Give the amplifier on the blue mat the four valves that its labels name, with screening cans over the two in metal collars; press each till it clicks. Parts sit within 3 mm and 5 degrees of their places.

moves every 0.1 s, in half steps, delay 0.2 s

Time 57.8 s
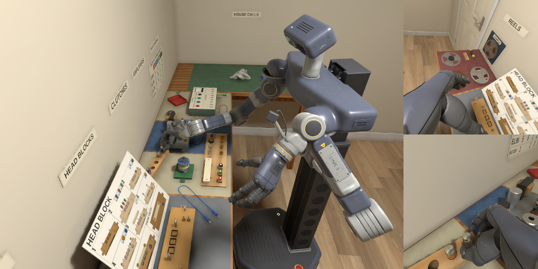C536 R445726531442577473457500590021t515522624i515573625m507543574r490540566l479539559e547703568 L520637383430565531520477595096t515512623i521394624m504394625r487393622l472396602e606653363

hold
R501498503t500503500i500497500
R498498504t500511500i500489500
Rt500511500
Rt500510500i501489500
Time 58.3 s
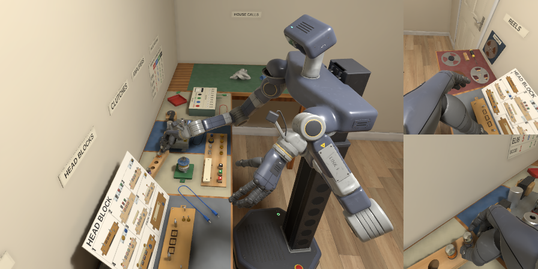C536 R445726531442577473457500590016t515525624i515569625m507543574r490540566l479539559e547703568 L520637383430565531520477595096t515512623i521394624m504394625r487393622l472396602e606653363

Rt500506498i501492498m500501500r500500499
Rt501518494i503482493m500500497r500500497l500501498
Rt503529487i505472486l501500497
R502496501t504531486i506471486m500500497r500500497l501501497
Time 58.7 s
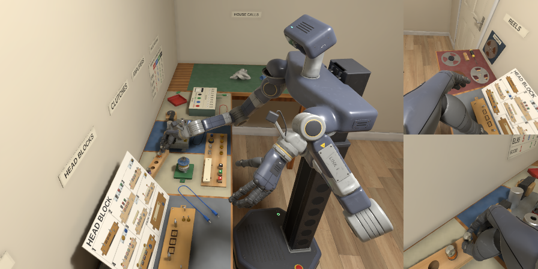C536 R444725532442577473457500590006t515531624i515561625m507544573r490540565l479539559e546702568 L520637383430565531520476595096t515512623i521394624m504394625r487393622l472396602e606653363

R504476502t504532486i505471486m500500497r500500497l501501498
R503452503m500500497l500500498
R503430508m500500497r500500497l500500498e477480514
R507418516m500500497l500500498e476474521
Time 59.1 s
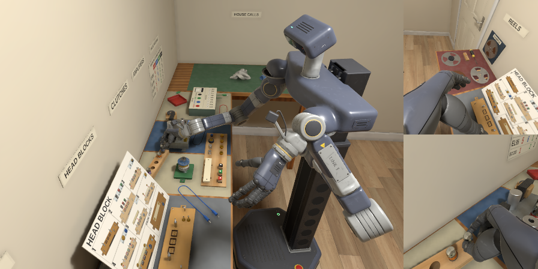C536 R445720532442577473457500590005t515532624i516561625m507543569r491541561l479540555e545702569 L520637383430565531520476595096t515512623i521394624m504394625r487393622l472396602e606653363

R514418534m500500497r499500497l500501498e490480524
R521428554e508486529
R528448574t505531486m500500497r500501498l500501498e529496535
R534468587e548506537
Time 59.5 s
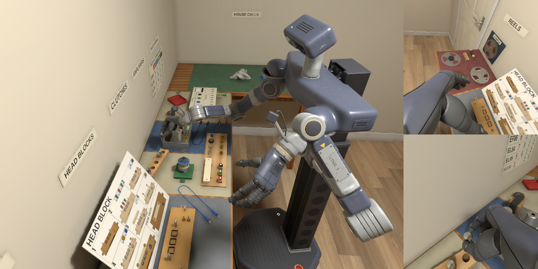C536 R447703539442577473457500590005t515532624i517561625m507543566r490540558l479541553e543697574 L520637383430565531520476595096t515512623i521394624m504394625r487393622l472396602e606653363

R537486595e561514531
R538494598m500501499r499501499l500501499e569516526
R540498598e569514522
R540500598e567512516
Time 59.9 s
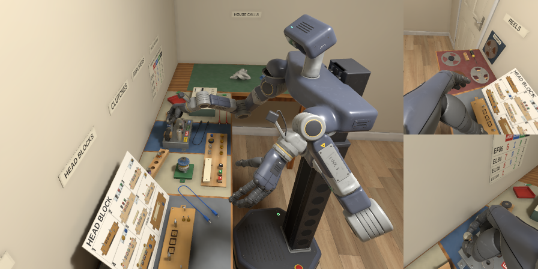C536 R455699559442577473457500590005t515533624i517561625m507544563r490541557l478541551e556700581 L520636383430565531520477595096t515512623i521394624m504394625r487393622l472396602e606653363

R538500598t505531486m500501500r500501499e564508513
R538500598e558504511
R538506598e556504506
R537516595e552506500
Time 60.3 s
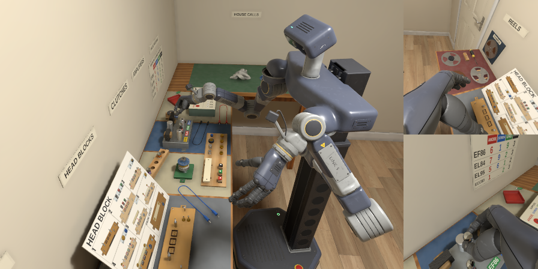C536 R463699580442577473457500590006t515533624i517561625m507545563r490542556l478542551e570702584 L520636383430565531520477595096t515512623i521394624m504394625r487393622l472396602e606653363

R529540572e547514485
R520564547
R510562523
R504544506
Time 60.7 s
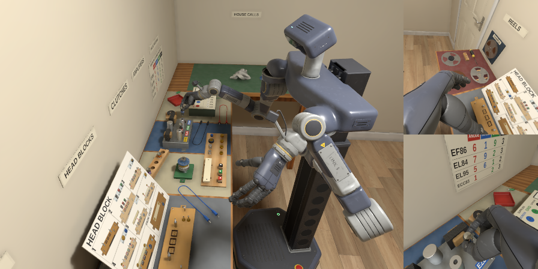C536 R469710597442577472457500590006t515533624i517561625m507545563r490543556l478542551e581705581 L520636383430565531520477595096t515512623i521394624m504394625r487393622l472396602e606653363

R503522499
R502506501
hold
R502498501
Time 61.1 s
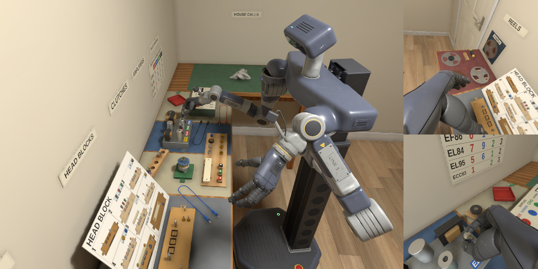C536 R469714597442577473457500590006t515533624i517561625m507545563r490543556l478542551e583707577 L520637383430565531520477595096t515512623i521394624m504394625r487393622l472396602e606653363

R502500501498500499500
R502504501493500497500
R502508501489500495500
R502514501t506531486
R503518499
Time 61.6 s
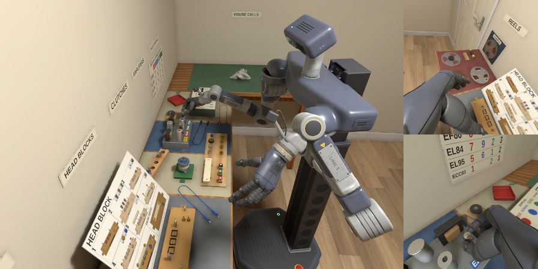C536 R469715597443576470457503590006t515533624i517561625m507545563r490543556l478542551e582706578 L520637383430565531520477595096t515512623i521394624m504394625r487393622l472396602e606653363

R503518499
R502522496499500497500e504502495
R502528494e505504493
R503532493e505506489
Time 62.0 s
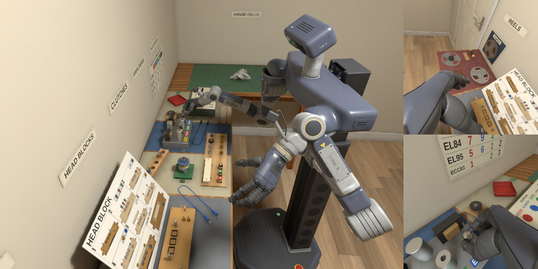C536 R470717597443576469457505590006t518533624i517561625m507545563r490543556l478542551e583707577 L520636383430565531520477595096t515512623i521394624m504394625r487393622l472396602e606653363

hold
Rt500531486i504470485
R500522496
hold
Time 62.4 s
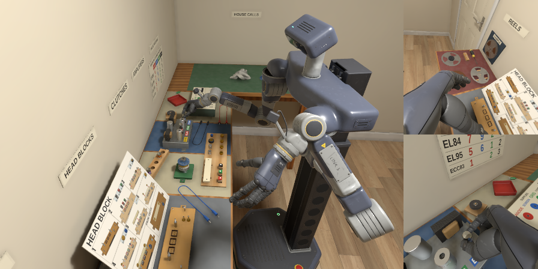C536 R470718597442576469458504590006t518532624i517561625m507545563r490543556l478542551e583707576 L521637383430565531520476595096t515512623i521394624m504394625r487393622l472396602e606653363

Rt501524491i503477490
R501512498t500508498i501492498
R502502501t500499500i501501500
R502500501t500498500i501502500
R502498501t500497500i500503500
R502490501t500496500i500503500
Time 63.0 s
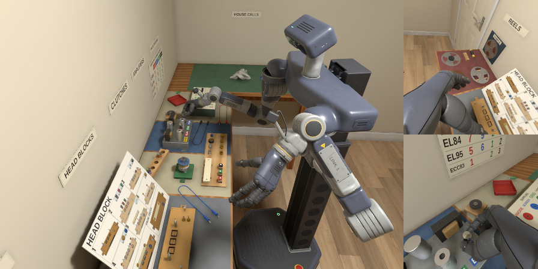C536 R470718597444577469457506590009t518530624i517563625m507545563r490543556l478542551e583707577 L520637383430565531520477595096t515512623i521394624m504394625r487393622l472396602e606653363

R504482502t499487500i500512500m500499505r500500503l501498503
R515468506t498489500i499510500m500499506r500499504l500499503
R525454512t497493500m500500506r500498507l501498505e510488519
R537436521i499502500m499500506r500499504l500499503e514482529
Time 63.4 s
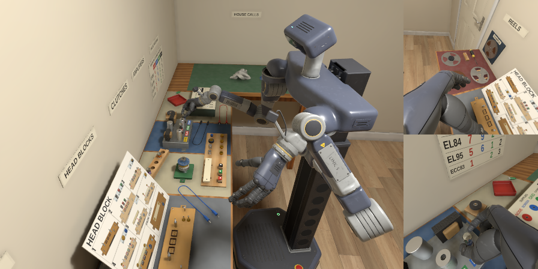C536 R471715597444577469457506590024t517520624i517573625m507544567r490542558l478541553e583706578 L520636383430565531520477595096t515512623i521394624m504394625r487393622l472396602e606653363

R545420527i499501500m499499505r500500504e507484525
R548414526r500500502l500500502e492494510
R545420523m500500502r500500502e485494509
R534440518r500500502
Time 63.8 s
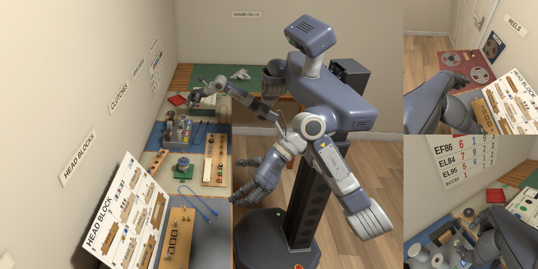C536 R481696603444577469458506590027t515518624i515575625m506543573r490541564l478540557e584703583 L520636383430565530520477595096t515512623i521394624m504394625r487393622l472396602e606653363

R524460514l500500502
R514480508r500499501
Rr500499501l501500501
R502498501
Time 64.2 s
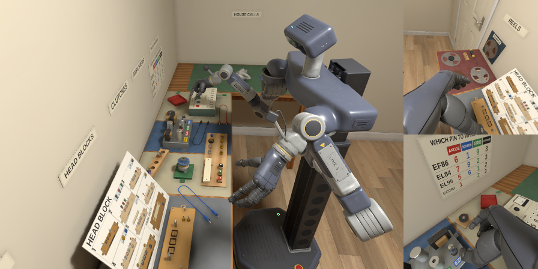C536 R485689605444577468457506590027t515518624i515575625m506544574r490541566l478540559e583701586 L520636383430565531520477595096t515512623i521394624m504394625r487393622l472396602e606653363

hold
hold
hold
hold
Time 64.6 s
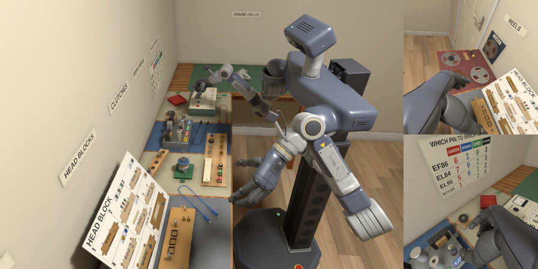C536 R485689605444577468457506590027t515518624i515575625m506544574r490540566l479540559e583701586 L520636383430565531520477595096t515512623i521394624m504394625r487393622l472396602e606653363

hold
hold
hold
hold
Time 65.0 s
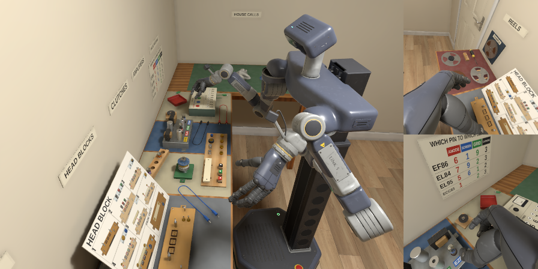C536 R485689605444577468457506590027t515518624i515575625m506544574r490540566l479540559e583701586 L520636383430565531520477595096t515512623i521394624m504394625r487393622l472396602e606653363

done
